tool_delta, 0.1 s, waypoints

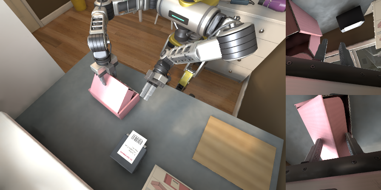R -192 549 409, -5 100 -5, 65 7 76, 58. L -20 569 318, -54 46 -70, 48 -52 -71, 30. Base. Camera 1459, -4 87 49, 100 5 0

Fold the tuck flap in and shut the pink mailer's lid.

R501512519520500500496 L503539545501505543500
